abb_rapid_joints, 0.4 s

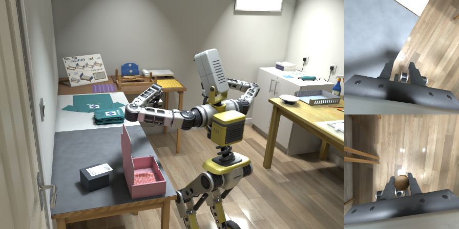R joints 103 64 -83 124 -91 93 60, 406 -240 172, 31 0 -95, 0 -100 0, 33. L joints 106 63 -87 124 -90 92 61, 405 239 171, 31 1 -95, 1 -100 0, 40. Torso joints 297. Base. Camera -1229 1219 955, 76 -53 -38, -56 -83 4
T_ROB_R: MoveAbsJ [102.7,63.8,-83.0,124.4,-90.7,93.1,60.3], vmax, fine, tool0;
T_ROB_R: g_MoveTo 32.7;
T_ROB_L: MoveAbsJ [106.2,63.5,-87.0,124.3,-89.9,92.0,61.2], vmax, fine, tool0;
T_ROB_L: g_MoveTo 40.1;
Set_torso [296.5];
Set_base [0.0,0.0,0.0];

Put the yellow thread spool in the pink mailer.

T_ROB_R: MoveAbsJ [102.7,63.5,-83.0,124.1,-90.7,93.1,60.3], vmax, fine, tool0;
T_ROB_R: g_MoveTo 24.2;
T_ROB_L: MoveAbsJ [106.1,63.4,-87.0,124.2,-90.0,92.0,61.1], vmax, fine, tool0;
Set_base [-102.3,0.0,-0.1];
